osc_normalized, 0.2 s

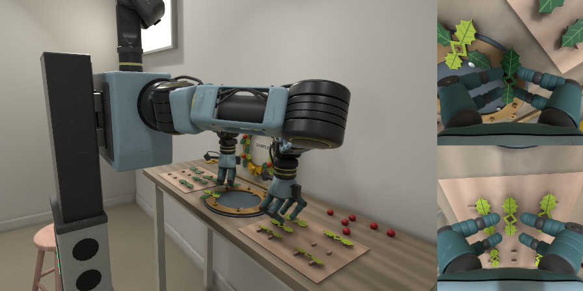R 371 -277 23, 0 0 -100, 100 -3 0, 26, tips 19 -21 109, 19 21 109, -19 21 109, -19 -21 109. L 409 37 18, 0 0 -100, 71 70 0, 17, tips 19 17 108, 19 -16 108, -19 -19 109, -19 13 109. Base. Camera -178 -749 397, 56 80 -22, 82 -57 1

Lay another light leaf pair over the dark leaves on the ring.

[-0.001, 0.000, -0.042, 0.000, 0.000, 0.000, 0.53, 0.000, 0.000, 0.000, 0.000, 0.000, 0.000, 0.000, 0.000, 0.000, 0.000, 0.000, 0.000, 0.001, 0.014, -0.022, 0.010, 0.018, 0.097, 0.96, 0.000, 0.000, 0.000, 0.000, 0.000, 0.000, 0.000, 0.000, 0.000, 0.000, 0.000, 0.000, 0.000, 0.000, 0.000]
